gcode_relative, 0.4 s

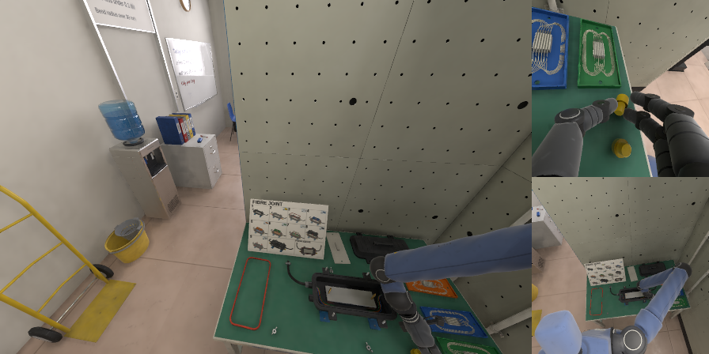R 384 -571 35, -34 -61 -71, -94 20 28, 13, tips 0 -16 177, 15 25 178, -15 15 177. Base. Camera 143 4 925, 81 12 -57, 14 -99 -1

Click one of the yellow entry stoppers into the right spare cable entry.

G91 G1 X0.4 Y0.3 Z0.0 A0.0 B0.0 C0.0 S19.0
M100 (thumb) 0.0 -2.1 0.8
M100 (index) 0.0 4.5 0.2
M100 (middle) 0.0 4.6 -2.0
